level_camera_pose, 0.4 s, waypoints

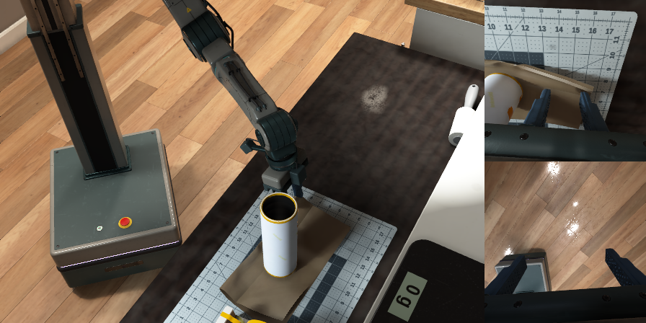R -907 873 594, 0 100 0, -98 0 -22, 110. L 46 1065 820, 15 98 -11, 58 0 82, 40. Camera 1141, -5 75 66, 100 6 0
R273718398500600500402500478110 L511766455515598489558500582040

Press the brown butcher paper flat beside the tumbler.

R273718399500600500402500478110 L509778456514598490558500582040
